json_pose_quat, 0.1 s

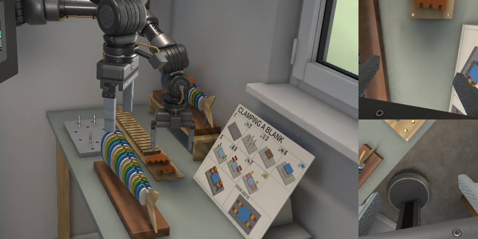R 581 -251 443, 0 0 -100, 0 -100 0, 110. L 606 247 160, 0 0 -100, 94 35 0, 106. Base. Camera 870 -1209 835, -16 92 -37, 98 19 7
{"right": {"position": [0.581, -0.251, 0.443], "rotation": [0.000, 1.000, 0.000, 0.000], "gripper": 0.110}, "left": {"position": [0.606, 0.247, 0.160], "rotation": [0.000, 0.568, 0.823, 0.001], "gripper": 0.106}, "base": [0.000, 0.000, 0.000]}

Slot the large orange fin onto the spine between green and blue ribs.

{"right": {"position": [0.581, -0.252, 0.442]}, "left": {"position": [0.607, 0.274, 0.134], "rotation": [0.000, 0.579, 0.815, 0.001]}}
